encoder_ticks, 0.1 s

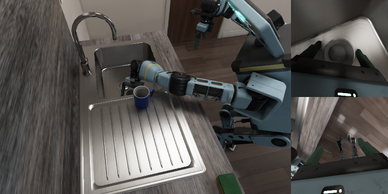R joints 143 1 -68 82 -73 114 -92, 430 46 1072, 0 0 -100, 0 -100 0, 110. L joints 123 20 -114 41 -103 90 -60, 679 391 766, -7 57 -82, 99 13 0, 110. Torso joints 297. Camera 198 963 1714, 34 -52 -78, -84 -54 0
3676,2061,1271,2984,1221,3340,1006,110,3450,2278,750,2520,880,3077,1370,110,297

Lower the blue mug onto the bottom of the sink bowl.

3676,2061,1271,2985,1222,3340,1007,110,3486,2293,756,2559,884,3106,1373,110,297
